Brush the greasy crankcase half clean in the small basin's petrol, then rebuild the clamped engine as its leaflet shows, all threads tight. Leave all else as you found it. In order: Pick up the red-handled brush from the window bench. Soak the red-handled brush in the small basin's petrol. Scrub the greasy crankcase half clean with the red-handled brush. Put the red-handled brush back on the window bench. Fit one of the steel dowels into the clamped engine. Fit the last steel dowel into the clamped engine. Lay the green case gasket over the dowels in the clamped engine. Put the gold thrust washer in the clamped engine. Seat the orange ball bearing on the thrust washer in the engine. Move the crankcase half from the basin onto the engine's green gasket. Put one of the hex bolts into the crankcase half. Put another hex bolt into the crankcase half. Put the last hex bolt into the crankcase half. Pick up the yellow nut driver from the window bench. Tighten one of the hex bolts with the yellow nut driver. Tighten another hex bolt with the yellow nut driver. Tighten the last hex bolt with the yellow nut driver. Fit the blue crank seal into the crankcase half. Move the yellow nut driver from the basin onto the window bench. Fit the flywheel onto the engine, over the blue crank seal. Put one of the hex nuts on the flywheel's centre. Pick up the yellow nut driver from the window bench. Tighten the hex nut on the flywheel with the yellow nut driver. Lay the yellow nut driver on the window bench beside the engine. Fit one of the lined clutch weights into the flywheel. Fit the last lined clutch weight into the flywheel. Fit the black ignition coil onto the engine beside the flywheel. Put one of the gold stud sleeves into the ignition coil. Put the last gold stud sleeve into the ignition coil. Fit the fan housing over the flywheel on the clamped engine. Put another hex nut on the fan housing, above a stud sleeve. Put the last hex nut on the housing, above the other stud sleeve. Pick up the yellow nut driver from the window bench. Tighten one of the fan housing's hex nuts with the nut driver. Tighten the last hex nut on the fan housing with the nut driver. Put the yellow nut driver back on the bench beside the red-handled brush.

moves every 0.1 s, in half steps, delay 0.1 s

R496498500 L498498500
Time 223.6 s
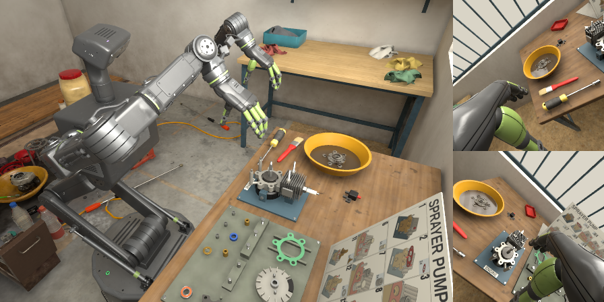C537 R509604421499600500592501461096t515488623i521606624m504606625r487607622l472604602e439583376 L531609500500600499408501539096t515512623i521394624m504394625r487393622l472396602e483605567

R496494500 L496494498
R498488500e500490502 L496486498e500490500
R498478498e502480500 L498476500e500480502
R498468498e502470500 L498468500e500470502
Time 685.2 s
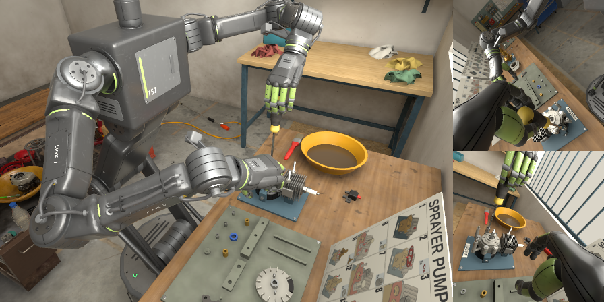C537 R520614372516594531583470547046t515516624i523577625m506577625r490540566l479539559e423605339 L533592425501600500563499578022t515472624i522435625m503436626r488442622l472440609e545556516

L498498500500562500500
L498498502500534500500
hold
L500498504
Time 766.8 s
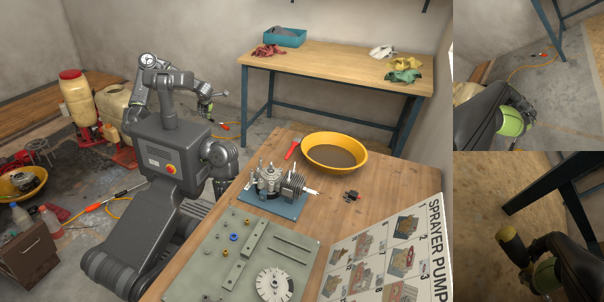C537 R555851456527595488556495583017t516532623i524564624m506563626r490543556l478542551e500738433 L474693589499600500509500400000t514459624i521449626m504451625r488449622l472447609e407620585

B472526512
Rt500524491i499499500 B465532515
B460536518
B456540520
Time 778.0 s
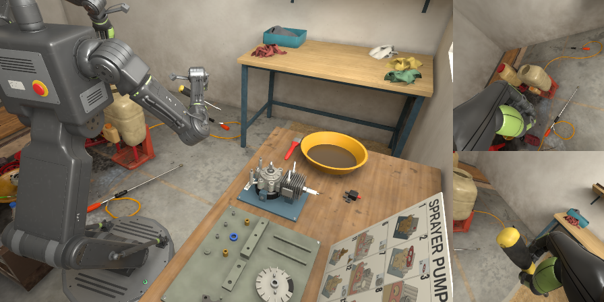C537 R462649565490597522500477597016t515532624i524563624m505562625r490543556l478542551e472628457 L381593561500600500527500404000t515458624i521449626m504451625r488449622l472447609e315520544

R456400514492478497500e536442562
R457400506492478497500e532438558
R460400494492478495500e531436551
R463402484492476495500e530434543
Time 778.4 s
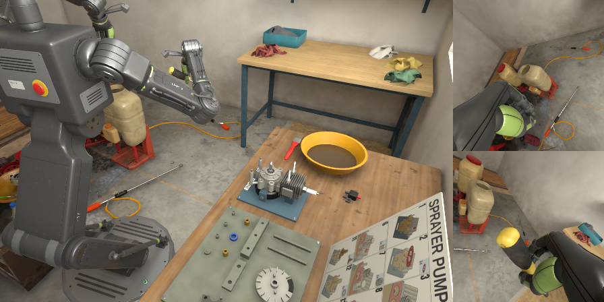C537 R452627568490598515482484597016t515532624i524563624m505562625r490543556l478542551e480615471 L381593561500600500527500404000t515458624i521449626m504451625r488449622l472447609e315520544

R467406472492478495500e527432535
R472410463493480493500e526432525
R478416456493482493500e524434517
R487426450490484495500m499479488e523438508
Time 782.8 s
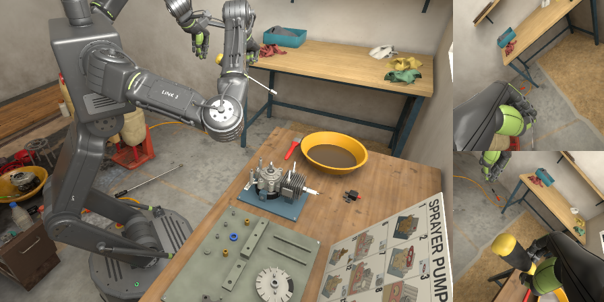C537 R513588475499600500533500594015t513531624i523561623m505561624r490543556l478542551e496583390 L480593532500600500449500414000t515458624i522449626m505450625r488449622l472447609e423520568

B520491417
Ri499494498m501483492 Li499503499 B520491418
Lt501496499 B520492419
B520492421
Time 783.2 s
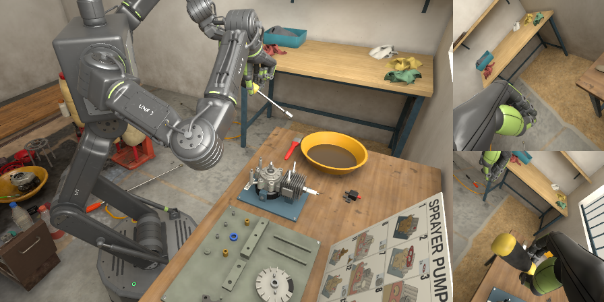C537 R520588444500600500556500583015t514531624i523561623m506561624r490543556l478542551e482583366 L503593507500600500428500430000t515458624i521449626m505450625r488449622l472447609e457520557

Li500504499 B519492424
Rm497484492 Lt501497499 B518492427
Li500503499 B517492429
B517493432
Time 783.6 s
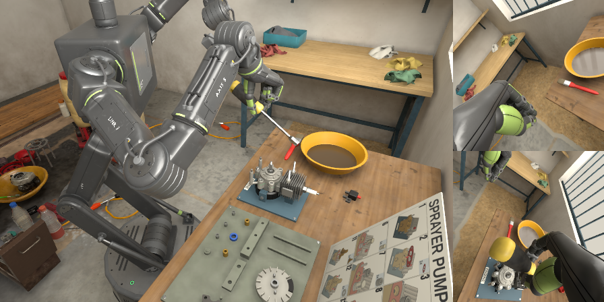C537 R520589415500600501574500567015t514531624i523561623m508561624r490543556l478542551e465583348 L519593480500600500414500449000t515458624i521449626m505450625r488449622l472447609e486520539

B516494436
B514494441
B513494446
B513495450
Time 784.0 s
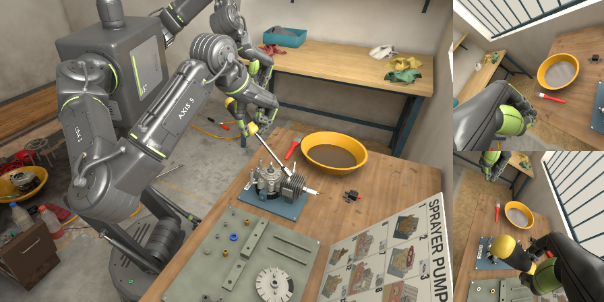C537 R515589393500600501585500553015t514531623i522561623m506561624r490543556l478542551e447583336 L525593458500600500406500465000t515458624i521449626m505450625r488449622l472447609e505520520

B512495455
B510496461
B508497466
B507497472
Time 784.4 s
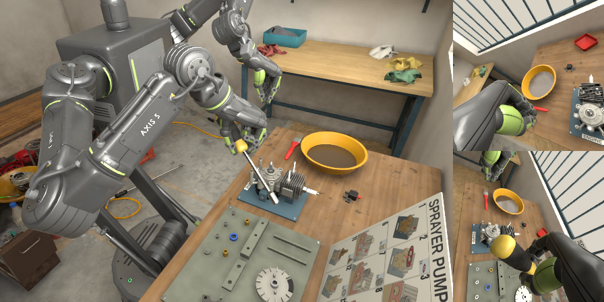C537 R507589374500600501592500539015t514531623i522561623m506561624r490543556l478542551e433583330 L528593436500600501402500481000t515458624i521449626m505450625r488449622l472447609e517520503

B505498478
Rt502523492m500484492 B504499484
B502499490
hold
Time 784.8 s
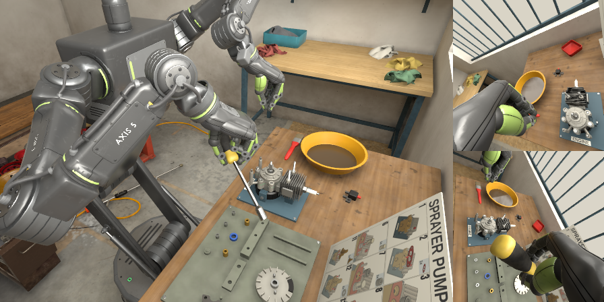C537 R502588366500600501595500532015t514531624i522561623m506561624r490543556l478542551e426583328 L528593427500600500401500488000t515458624i521449626m505450625r488449622l472447609e522520495

hold
hold
R510498521510500505500 L504474500500498500500t500500499i500499500m499498500r500497500l500497501
R522502540519502510500 L508452497500496500500t500513501i501487502m499491501r500490501l498488502
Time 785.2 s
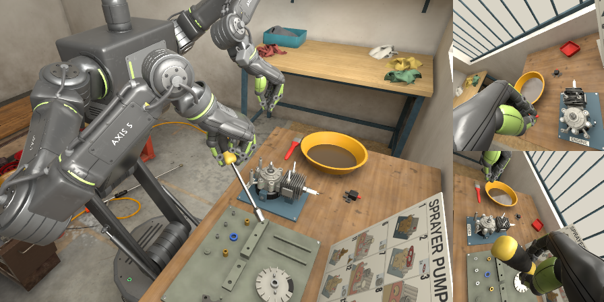C537 R502588366500600501595500531015t514531624i523560623m508561624r490543556l478542551e425583328 L528593427500600500401500489000t515458624i521449626m505450625r488449622l472447609e522520494

R525502549523502512500 L512442497498496500500t500527501i500474501m499471502r499473501l499474501
R525502549523502512500 L512440497498496500500t500528500i499473499m500470500r500471500l501472499
R525502549523502512500t503523492 L510440497498496498500i499482498m501480499
R525502549523502512500 L508440497500496498500m501492498
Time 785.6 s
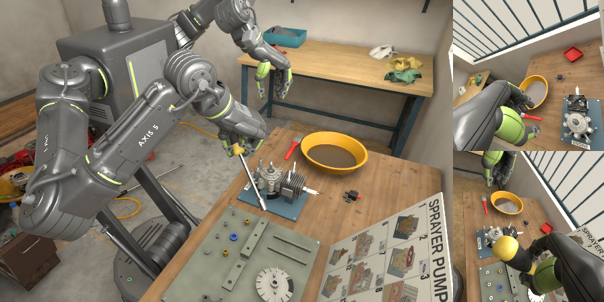C537 R507589376491598517595503531015t514531624i523560623m508561624r490543556l478542551e434585331 L530582425500600500401500486042t515481625i522425627m503425627r487424623l471422611e520517496

R523502549523502512500 L508444497500496500500t500503500i500497499r500498499e484482498
R523504547523502512500 L508450497498496500500m500499500
R525504549523500512500 L504470500i500499500
R525504549523502510500 L500490502
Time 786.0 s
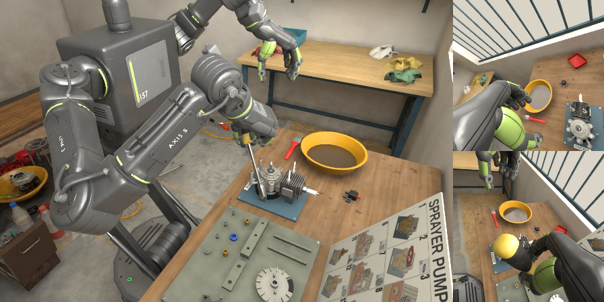C537 R512590387481592535595508531014t515531624i523560623m508561624r490543556l478542551e442588335 L532570424501600499402500482058t515490624i521417625m504417625r487416622l472415610e516513497

R525504549523502510500
R523504549523502512500
R523504549523502512500
R523504549523502512500
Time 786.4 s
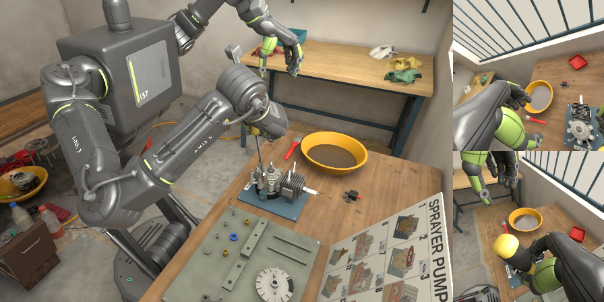C537 R518591398473582551594511532014t515531624i523560623m508561624r490543556l478542551e450592340 L533569424501600499402501482058t515490624i521416625m504417626r487416621l472415610e516513497

R523504549521502512500
R525504549521502512500
R525504549523502512500
R523506549523500512500
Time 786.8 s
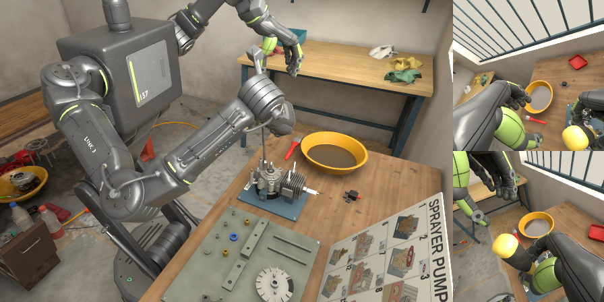C537 R524592409466569564593515533014t515531624i523560623m508561624r490543556l478542551e456596347 L533569424501600499402501482058t515490624i521416625m504417626r487416621l472415610e516513497

R521508548521500512500
R519510546515502510500
R518516540508502505500
R518520536
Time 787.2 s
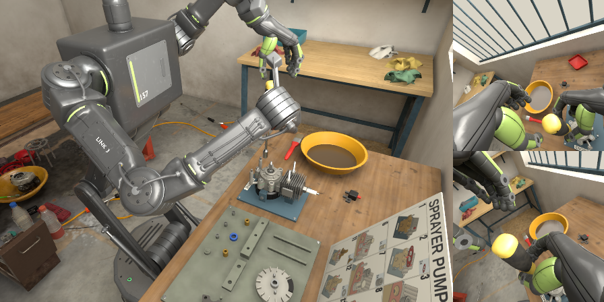C537 R529594419460555574592519536014t515531624i523560623m508561624r490543556l478542551e461600354 L533569424501600499402501482058t515490624i521416625m504417626r487416621l472415610e516513497

R517520534500500498500
R515518532
R508510521
hold
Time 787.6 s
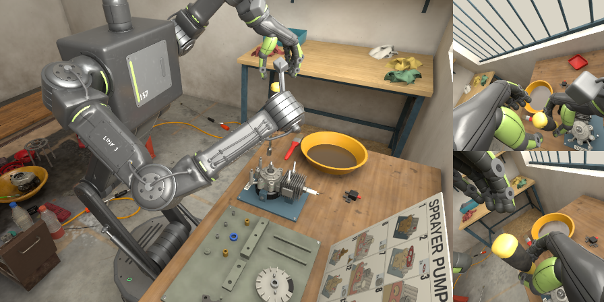C537 R533598427460554574592518536014t515531624i523560623m508561624r490543556l478542551e465602359 L533569424501600499402501482058t515490624i521416625m504417626r487416621l472415610e516513497

hold
hold
hold
R498498500
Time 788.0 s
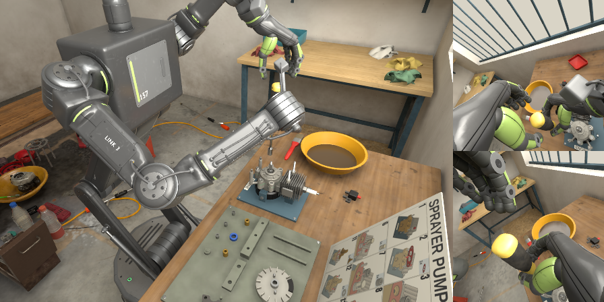C537 R533599428460554574592518536014t515531624i523560623m508561624r490543556l478542551e465602359 L533569424501600499402501482058t515490624i521416625m504417626r487416621l472415610e516513497

R496498498 L498498498
R496498496
L496498498
hold
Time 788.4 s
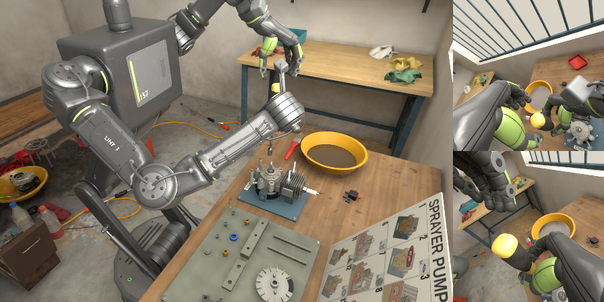C537 R533599427461554574592518536014t515531624i523560623m508561624r490543556l478542551e465602359 L533569424501600499402501482058t515490624i521416625m504417626r487416621l472415610e516513496

hold
L498516502502500502500
L498532502504500504500
L498540502
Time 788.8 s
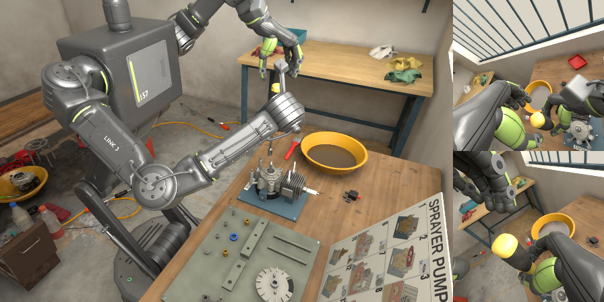C537 R533599427461554574592518536014t515531624i523560623m508561624r490543556l478542551e465602359 L533570424500600499402500482058t515490624i521416625m504417626r487416621l472415610e517514496

L498542502
L496542502
L496536502
L496520502
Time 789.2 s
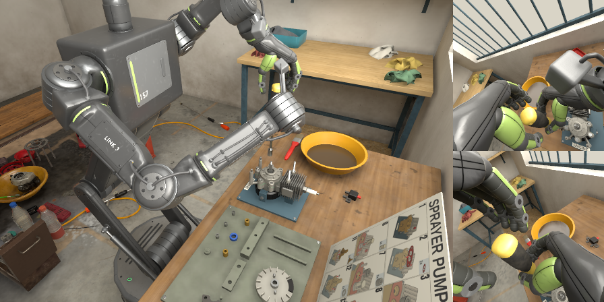C537 R533599427461554574592518535014t515531624i523560623m508561624r490543556l478542551e465602359 L533580424499600500402499482058t515490624i521416625m504417626r487416621l472415610e520517494

hold
hold
hold
Lt500494500i500505500m500505500r500505500l500503500
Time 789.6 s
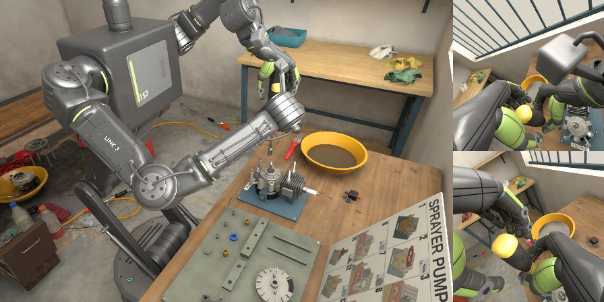C537 R533599427461554574592518536014t515531624i523560623m508561624r490543556l478542551e465602359 L532583424499600500402499482058t515490624i521416625m504417626r487416621l472415610e520518494

Rt502523491i500495498m497483492
Li500505500m500505500r500505500l500503499
Rm498484493 Lt500496500i500505500m500505500r500505500l500503499
Rt501520493i499492497 Lt500496500i500505500m500505500r500505500l500504500
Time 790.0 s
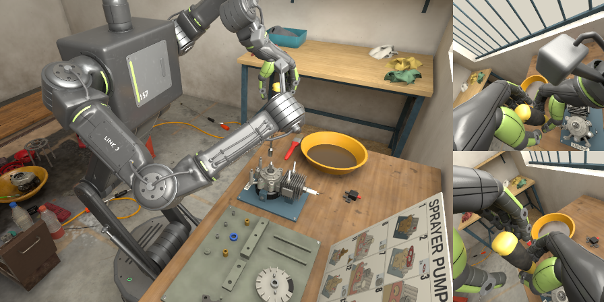C537 R533599427461554574592518536009t516535622i523561623m505558624r490543556l478542551e465602359 L532582424499600500402499482048t515484624i521421625m504422626r487421621l472418609e520518494

Rt501511496i499496500m501497500 Lt500496500i500505500m499500500r500505500l500506500
Lt500496500i500505500m500498500r500505500l500506500
Rt501510496i499494499m501496500 Lt500496500i500505500r500505500l500505500
Rt501511496i499492498m500494498 Lt500496500i500505500r500505500l500505500
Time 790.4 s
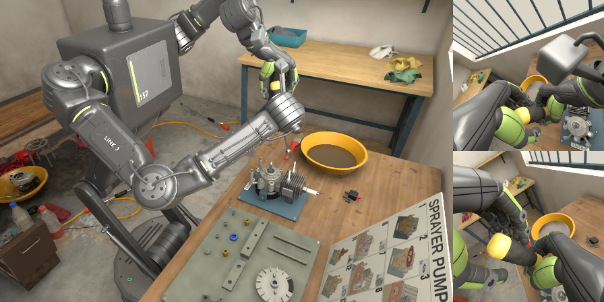C537 R533599427460554574592518536000t517549619i523558623m505549621r490543556l478542551e465602359 L532582424499600500402499482039t515480624i521428625m504424626r487428621l472425609e520518494

Rt501512495m500493497 Lt500496500i500501500r500505500l500505500
Rt501513494i499492497m499492497 Lt500496500i500499500r500505500l500505500
Rt501514493i499491497 Lt500496500r500505500l500505500
Lt500496500r500505500l500505500
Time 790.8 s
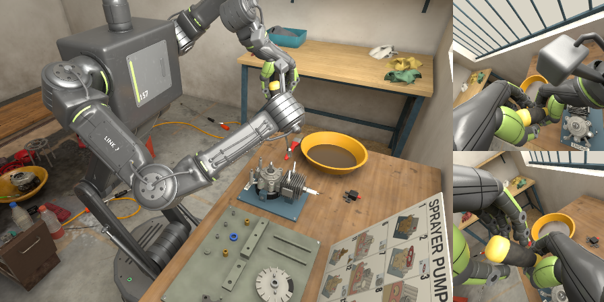C537 R533599427461554574592518536000t517548620i523557624m506548622r490543556l478542551e464602359 L532582424499600500402499482034t515475624i521430626m504423626r488434621l472431609e520518494

Rm501495497 Lt500496500r500505500l500505500
Rm501496498 L498498500t500496500r500505500l500505500
Rt502514494i498491497m501495498 Lt500496500r500505500l500505500
Lt500497499i500503499m500502499r500491500l500493500
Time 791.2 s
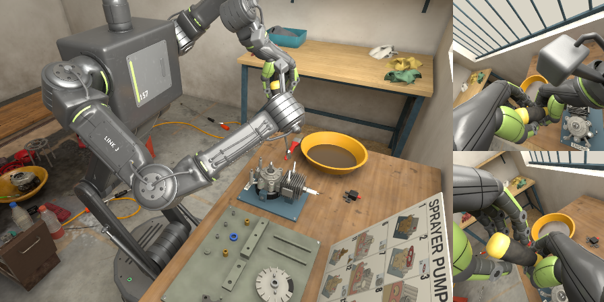C537 R533599427461554574592518535000t517549619i524556624m505546622r490543556l478542551e464602359 L532582424499600500402499482030t515471625i521428626m504423626r487441622l472438609e520518494

Rt501514493i497490496m500493496 Lt501492497i500507498m500503499r500490500l501490500
R498496502500500500500i497489496m499492496 Lt501487496i500509498m500504499
Rt501515493 Lt501487496
Rm501494497 Lt501486496i499511498m500504499
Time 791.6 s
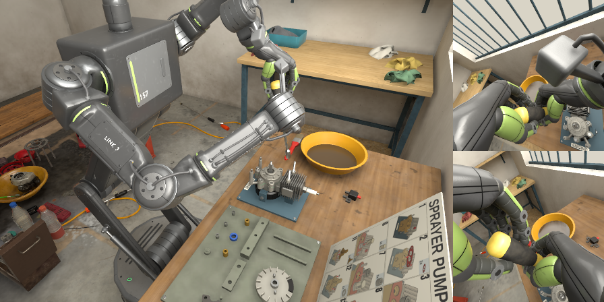C537 R533599427460554574592518536000t517550620i523557624m504546622r490543556l478542551e465602359 L533582424499600500402499482027t515468624i522429625m504425625r487433622l473430609e520518494

Rm502496498 Lt503485495i499512497m500505498
Ri499489495m501495497 Lt503484495i499513497m500506499
Rt501515492i498488495m499493496 Ll500501500
hold
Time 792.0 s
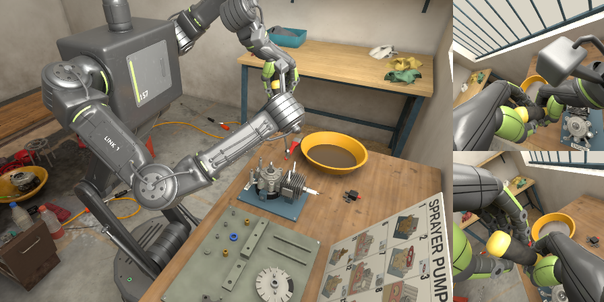C537 R533599427460554574592518535000t518550620i524557624m506546622r490543556l478542551e465602359 L533582424499600500402499482025t515467624i521429625m504425624r487432622l473430609e520518494

Rt500508496i498494498m499496498 Lt502480493i499515497m500506499
Rt500500501i500500501m499500500 Lt502479492i499515496
Rt500498500i500502500m500502500 Li499516496
Rt500496500i500503499m501505500 Lt503479492m500507498
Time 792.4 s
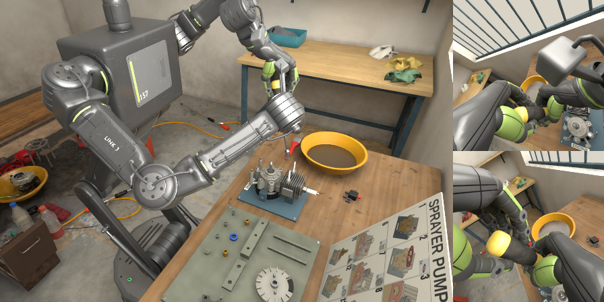C537 R533599427460554574592519536000t517549620i523557625m505546622r490543556l478542551e465602359 L533582424499600500402499482025t515467624i521429625m504425625r487432622l473431609e520518494

Rt499486501i500510499m501516501r500499502l500499501
Rt498468504i501518501m501532502r500496504l500498505
Rt497470503i500515501r500499505l500499504
Rt498483501m500514501r500499503l501498504
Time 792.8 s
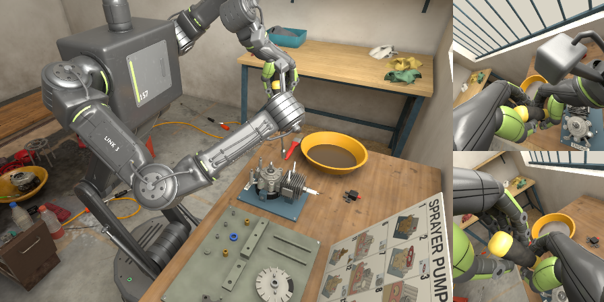C537 R533599427461554575592518535018t517533622i524569625m506564624r490541558l478540552e465602359 L532583424499600500402499482024t515467623i521429625m504426625r487432622l473431609e520518493

Rt499495500m500502501r500501504l501499504
Rl501500504
Rt500500501r500500503
Rr500500502
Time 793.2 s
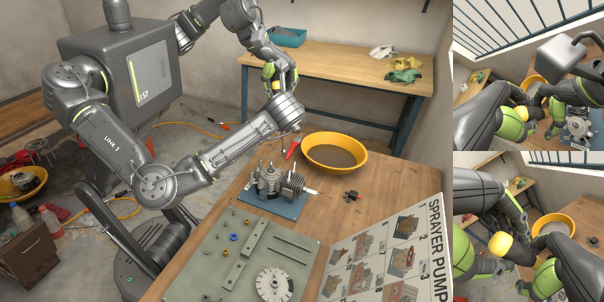C537 R533599427460554574592518535046t515516624i524577625m506578625r490541563l479539558e465602359 L532583424499600500402499482024t516467623i521429625m504426625r487432622l473431609e520518493

Rl500500501
Rr500499501
Rr500499501
Lt501480493
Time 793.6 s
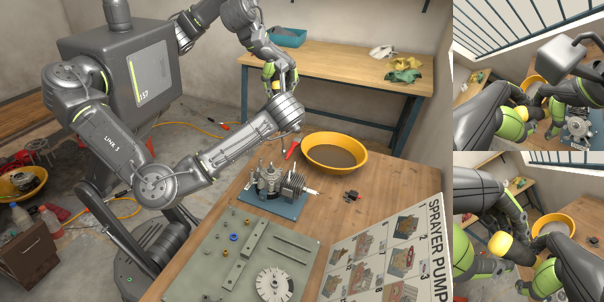C537 R533599427460554574592518535046t515517625i524577625m506577625r490541565l479539560e465602359 L532583424499600500402499482024t516467623i521429625m504426625r487432622l473431609e520518494

hold
R500498498506500499500
R503496494519498496500
R505496492527494495500
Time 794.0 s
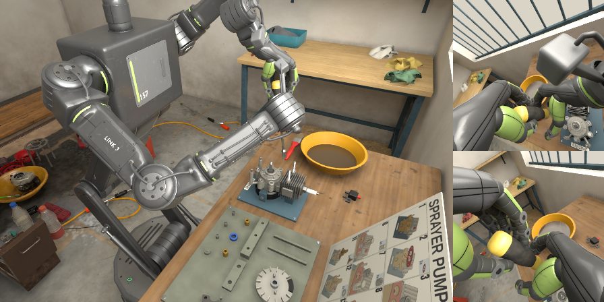C537 R534599427461553575592517536046t515517625i524577625m506577625r490540566l479539560e464603359 L532583424499600500402499482024t515467623i521429625m504426625r487432622l473431609e520518494

R507496493529494495500
R507494493529496495500
R507494493529496495500
R507496493529496495500
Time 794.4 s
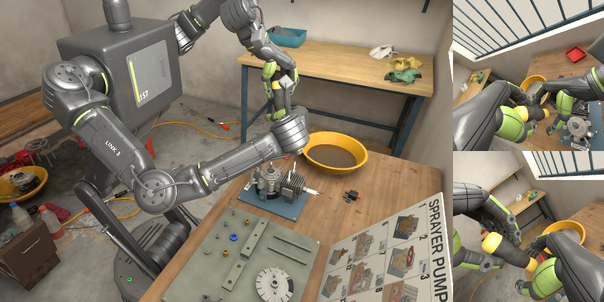C537 R535598425460537583591506541046t515517625i524577625m506577625r490540566l479539560e463608363 L533583424499600500402499482024t515467623i521429625m504426625r487432622l473431609e520518494

R505496492529494495500
R503496494522496496500
hold
hold
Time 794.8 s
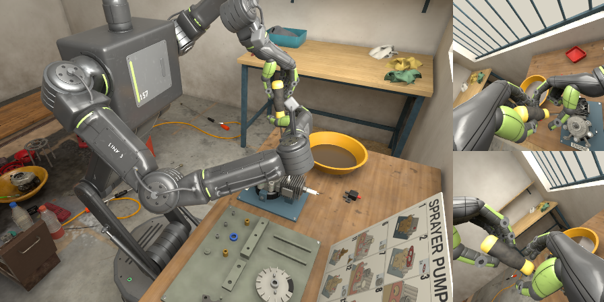C537 R537597423458521588589494544046t515517625i524577625m506577625r490540566l479539560e464612367 L533583424499600500402499482024t515467623i521429625m504426625r487432622l473431609e520518494

R498498500
hold
hold
Rt500505500i500495500m500495500
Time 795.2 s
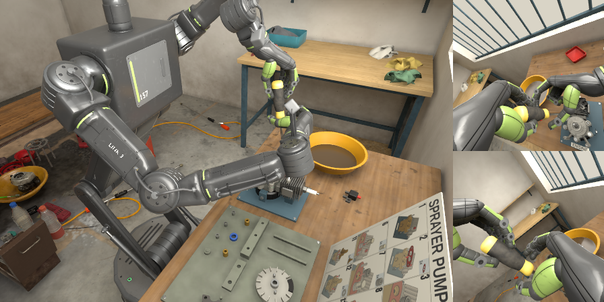C537 R537597423458521588589493544046t515517625i524577625m506577625r490540566l479539560e464612367 L532583424499600500402499482024t515467623i521429625m504426625r487432622l473431609e520518494

hold
Rt500505500i500495500m500495500
Rt500505500i500496500m500495500
Rt500504500i500496500m500495500
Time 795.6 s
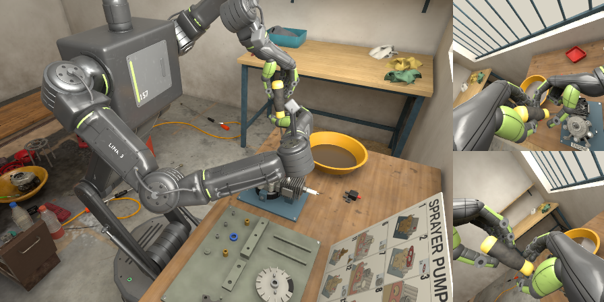C537 R537597423458521588589493544036t515521625i524572625m506572625r490540566l479539560e464612367 L532583424499600500402499482024t515467623i521429625m504426625r487432622l473431609e520518494

Rt500505500i500496500m500495500
Rt500505500i500496500m500495500
Rt500505500i500496500m500495500
Rt500505500i500495500m500495500 Lt502481493m501508497
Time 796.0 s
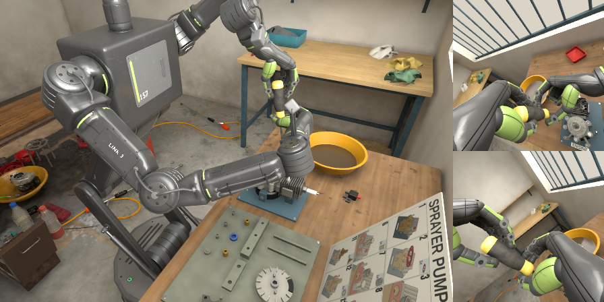C537 R537597423458521588589493544025t515527625i524567625m506566625r490540566l479539560e464612367 L532583424499600500402499482024t515467623i521429625m504426625r487432622l473431609e520518494

Rt500500499i500495500m500501500
Rt500503499i500499500m500499499
Rt501514496i499496498m500494497r500500499l500500499
Rt502524493i498491497m499489496r500500497l500500497
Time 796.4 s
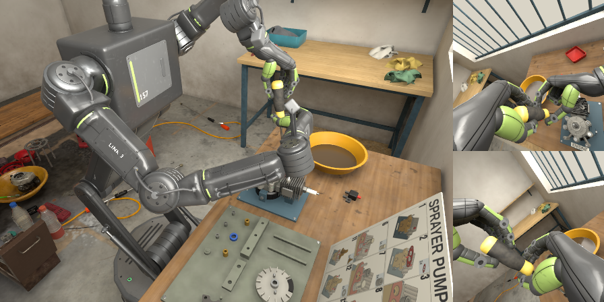C537 R537597423458521588589493544022t515527625i524564626m506565625r490540566l479539560e464612367 L532583424499600500402499482024t515467624i521429625m504426625r487432622l473431609e520518494

Rt503529489i498487495m499486494l501500497
Rr500500497
Ri498487496r500500497l501501498
Rl501500498
